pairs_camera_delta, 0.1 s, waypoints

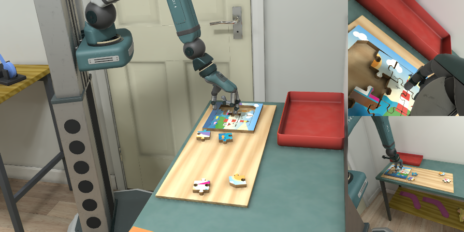R 179 -26 1552, 2 90 44, 88 20 -43, 40, tips 15 9 125, 15 85 126, 6 44 74. Camera 699, -10 -90 -42

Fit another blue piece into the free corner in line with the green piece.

position x=-7 y=+23 z=-45 rotation rx=-13.3 ry=-7.1 rz=-4.2 thumb thumb_x=+0 thumb_y=+0 thumb_z=+0 index index_x=+0 index_y=+0 index_z=+0 middle middle_x=+0 middle_y=+0 middle_z=+0
